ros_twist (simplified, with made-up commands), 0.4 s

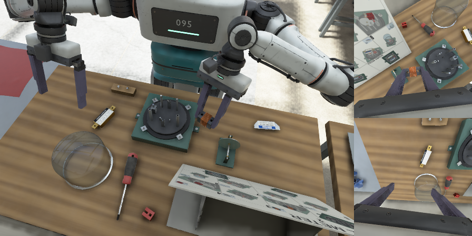R 423 -301 1072, 38 -6 -92, 16 99 0, 128. L 375 124 1031, 31 -14 -94, -45 -89 -2, 48. Base. Camera 747 111 1586, -53 -11 -84, -22 97 1

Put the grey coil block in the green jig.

right_twist: {linear: {x: 0.000, y: 0.000, z: 0.000}, angular: {x: 0.00, y: 0.00, z: 0.00}}
right_gripper: {position: 0.128}
left_twist: {linear: {x: -0.047, y: -0.250, z: 0.039}, angular: {x: -0.02, y: -0.07, z: 0.59}}
left_gripper: {position: 0.038}
cmd_vel: {linear: {x: 0.000, y: 0.000}, angular: {z: 0.000}}
